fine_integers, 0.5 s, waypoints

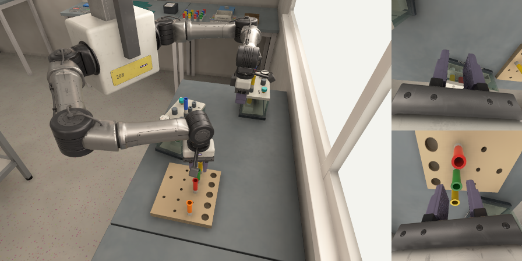R 584 -128 111, 0 0 -100, -70 -71 0, 32. L 520 196 189, 0 0 -100, 48 -88 0, 26. Base. Camera 928 -518 739, -50 55 -67, 74 68 1
58439,-12766,11085,-29060,11905,87,3201,51979,19646,18867,30405,7840,-21,2649,0,0,0

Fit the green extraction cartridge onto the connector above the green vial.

58479,-12664,7919,-29068,11955,45,3201,52001,19652,18815,30400,7839,-17,2649,2,0,0
